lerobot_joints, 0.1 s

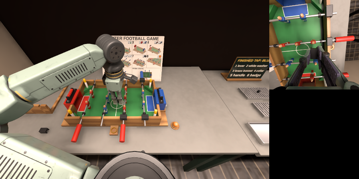R joints -80 103 70 128 67 97 44, 565 73 144, 1 -1 -100, -99 11 -1, 20. Torso joints 618. Base. Head 0 46. Camera 236 0 548, 69 0 -72, 0 -100 0
{"j1.pos": -79.6, "j2.pos": 103.0, "j3.pos": 69.5, "j4.pos": 128.2, "j5.pos": 67.2, "j6.pos": 96.8, "j7.pos": 43.7, "grip.pos": 17, "t1.pos": 617.5, "forward.pos": 0.0, "left.pos": 0.0, "turn_left.pos": 0.0, "pan.pos": 0.0, "tilt.pos": 46.1}

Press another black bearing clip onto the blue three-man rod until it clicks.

{"j1.pos": -90.9, "j2.pos": 102.0, "j3.pos": 68.2, "j4.pos": 131.8, "j5.pos": 66.2, "j6.pos": 97.4, "j7.pos": 47.9, "grip.pos": 0, "t1.pos": 616.6, "forward.pos": 0.0, "left.pos": 0.0, "turn_left.pos": 0.0, "pan.pos": 0.0, "tilt.pos": 46.0}
